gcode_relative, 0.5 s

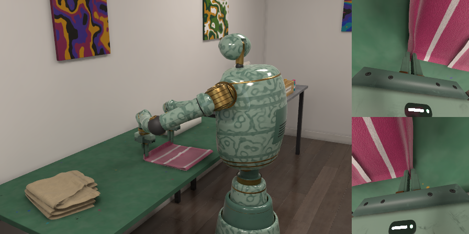R 544 -110 36, 1 1 -100, 100 0 1, 6. L 547 149 36, 0 2 -100, -100 1 0, 6. Base. Camera -576 1626 764, 51 -82 -27, -85 -52 -3

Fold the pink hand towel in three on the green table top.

T1 G91 G1 X-24.5 Y0.0 Z21.2 A0.0 B-4.1 C0.0 S7.0
T2 G91 G1 X-25.3 Y0.2 Z20.7 A0.3 B-4.0 C0.0 S7.0
